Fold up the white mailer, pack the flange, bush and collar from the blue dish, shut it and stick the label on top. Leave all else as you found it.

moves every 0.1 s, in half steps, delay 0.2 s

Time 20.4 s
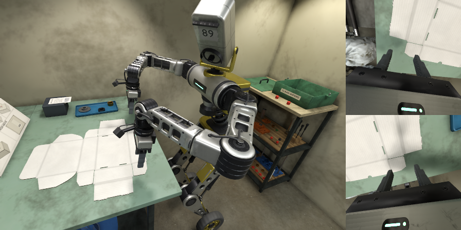C532 R447627460487599496471500596039e462575534 L474627368487599496472500596042e540577328

R497582516e508526512 L501582496e502528501
R498584506 L501584498e500528503
R499566502 L500566500e500526503
R502542501 L500542500e502518501
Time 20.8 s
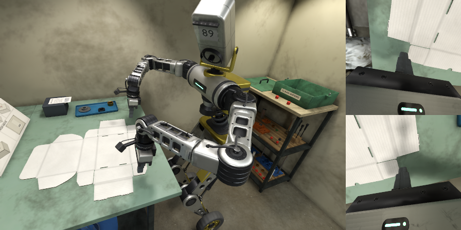C532 R446643464487599496472500596000e464581537 L475643367487599496472500596000e541583328

R500518500 L500518500e499506502
hold
hold
R504504493 L499504507
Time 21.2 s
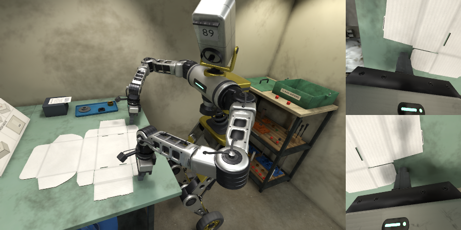C532 R446650464486599496472500596000e464582536 L475650367486599496472500596000e540585328

R507502485 L497502516
R507502482 L496502517
R506502484 L497502513
R504500490 L498500509
